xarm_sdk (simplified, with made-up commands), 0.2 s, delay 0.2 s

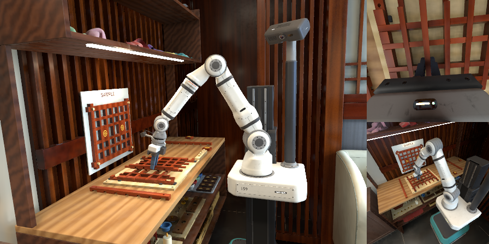R 207 -485 39, 2 -26 -97, -100 -5 0, 13. Base. Camera 1335 142 455, -92 -37 -15, -37 93 -5
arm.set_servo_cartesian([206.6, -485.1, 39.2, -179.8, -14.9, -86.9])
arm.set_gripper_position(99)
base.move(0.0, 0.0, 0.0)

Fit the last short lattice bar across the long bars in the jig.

arm.set_servo_cartesian([206.6, -485.3, 27.4, -179.8, -14.9, -86.9])
arm.set_gripper_position(0)
base.move(-0.2, 0.0, 0.0)
